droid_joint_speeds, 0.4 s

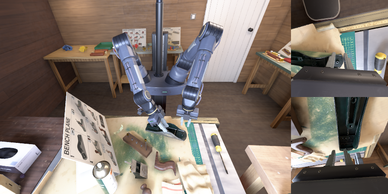R joints -19 58 -4 83 29 31 94, 550 76 82, 12 56 -82, -98 21 0, 26. L joints -3 43 -2 98 -28 43 11, 489 190 58, -1 0 -100, 20 98 0, 26. Torso joints 584. Base. Camera 1058 63 670, -79 -14 -59, -14 99 -5

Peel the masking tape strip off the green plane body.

[0.07, 0.18, 0.06, -0.04, 0.03, -0.13, -0.10, 0.77, 0.03, 0.14, -0.04, 0.01, -0.05, -0.18, 0.01, 0.77, 0.000, 0.000, 0.000, 0.000]
